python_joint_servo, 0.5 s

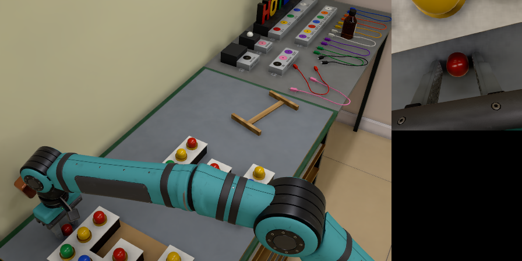R joints -19 40 59 0 80 14, 983 310 26, 1 0 -100, -7 100 0, 41. Camera 309 613 927, 46 -59 -66, -80 -60 -2
arm.servo_j([-0.325, 0.704, 1.033, -0.003, 1.394, 0.250])
arm.gripper.move(0.041)

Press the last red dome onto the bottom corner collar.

arm.servo_j([-0.325, 0.699, 1.013, -0.004, 1.420, 0.250])
arm.gripper.move(0.014)
